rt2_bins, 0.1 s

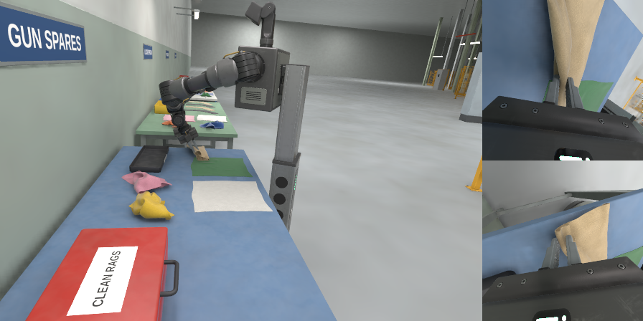R 528 -147 828, -31 -4 -95, -84 -45 29, 14. L 426 -46 845, -36 -32 -88, -77 -42 47, 14. Base. Camera -291 1475 1351, 26 -91 -32, -95 -30 7

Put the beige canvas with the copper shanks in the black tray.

0 131 130 128 128 127 129 228 132 130 128 130 126 127 223 128 128 128
